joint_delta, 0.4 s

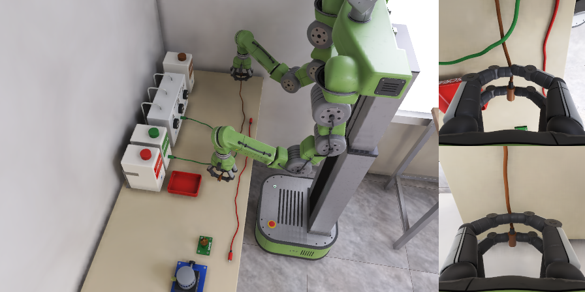R joints 30 -9 37 85 57 -146 26, 415 -398 44, 2 -3 -100, 100 3 2, 0, tips 18 -6 129, 18 3 130, -18 12 129, -18 -11 129. L joints 3 -13 29 102 110 158 94, 414 223 44, 2 2 -100, -97 23 -1, 0, tips 22 4 129, 18 -4 130, -18 -13 130, -18 10 129. Torso joints 717. Base. Camera 292 981 1242, 11 -60 -79, -99 -17 -1

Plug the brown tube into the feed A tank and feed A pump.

R512419621571573415491500t500526476i500464459m500463465r500536465 L445250854443443575382500t496474474i500538458m500541461r500462464 B500500500
